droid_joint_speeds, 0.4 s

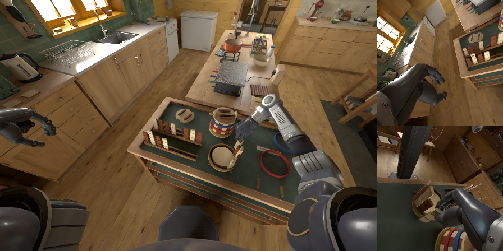R joints 44 60 -64 51 84 -105 -115, 486 -293 172, 1 0 -100, -47 88 0, 5, tips 15 37 124, 24 57 125, 7 57 125, -10 43 56, -22 42 51. L joints -85 -67 146 114 82 -112 2, 313 434 454, 0 0 -100, -100 0 0, 23, tips 15 -28 124, 24 -66 125, 6 -65 125, -10 -40 66, -21 -39 59. Torso joints 757. Base. Head 0 52. Camera 109 1 771, 62 0 -78, 0 -100 0

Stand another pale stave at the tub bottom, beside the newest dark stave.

[-0.09, 0.03, 0.02, -0.15, 0.05, -0.07, -0.09, 1.00, 0.000, 0.000, 0.000, 0.000, 0.000, 0.000, 0.000, 0.000, 0.000, 0.000, 0.000, 0.000, 0.000, 0.000, 0.000, 0.00, 0.00, 0.00, 0.00, 0.00, 0.00, 0.00, 0.76, 0.000, 0.000, 0.000, 0.000, 0.000, 0.000, 0.000, 0.000, 0.000, 0.000, 0.000, 0.000, 0.000, 0.000, 0.000, 0.000, 0.000, 0.000, 0.000, 0.00, 0.00]
